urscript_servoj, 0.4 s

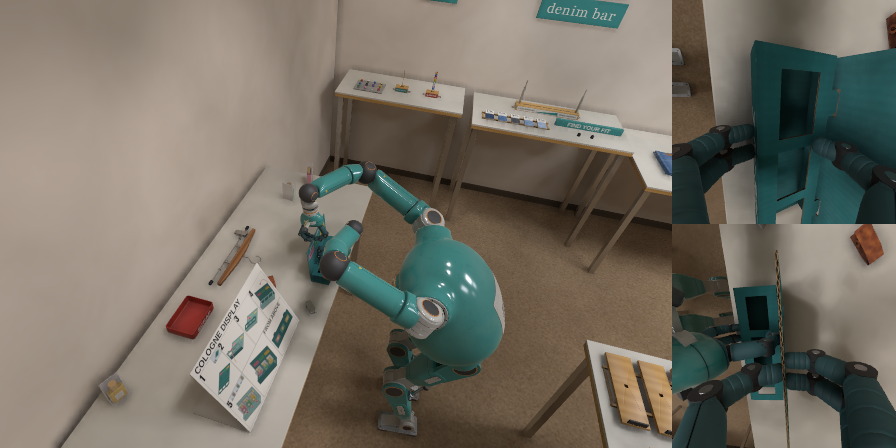R joints 134 54 -85 83 -62 97 -118, 520 -98 141, -12 1 -99, 99 -5 -12, 0, tips 0 -7 127, 12 7 129, -12 7 129. L joints 140 29 -94 105 -93 74 104, 454 -88 35, 37 -1 -93, 93 -5 37, 56, tips 0 37 134, 12 -36 135, -12 -36 135. Torso joints 374. Base. Camera 247 1063 1307, 12 -73 -67, -98 -21 6
servoj([2.3467, 0.9465, -1.4874, 1.4560, -1.0893, 1.6957, -2.0659]) # right
rq_move(255) # right
set_thumb([0.000, -0.007, 0.127]) # right
set_index([0.012, 0.007, 0.129]) # right
set_middle([-0.012, 0.007, 0.129]) # right
servoj([2.4405, 0.5147, -1.6442, 1.8362, -1.6176, 1.2974, 1.8080]) # left
rq_move(142) # left
set_thumb([0.000, 0.037, 0.134]) # left
set_index([0.012, -0.036, 0.135]) # left
set_middle([-0.012, -0.036, 0.135]) # left
set_torso([0.374])
set_base([0.000, 0.000, 0.0000])

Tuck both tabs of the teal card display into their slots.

servoj([2.3502, 0.9637, -1.4901, 1.5189, -1.1123, 1.6676, -2.0275]) # right
set_thumb([0.000, 0.002, 0.121]) # right
set_index([0.012, -0.002, 0.125]) # right
set_middle([-0.012, -0.002, 0.125]) # right
servoj([2.4427, 0.5153, -1.6545, 1.8525, -1.6488, 1.2923, 1.8317]) # left
rq_move(173) # left
set_thumb([0.000, 0.036, 0.134]) # left
set_index([0.012, -0.032, 0.135]) # left
set_middle([-0.012, -0.032, 0.135]) # left
set_base([0.000, 0.000, 0.0001])
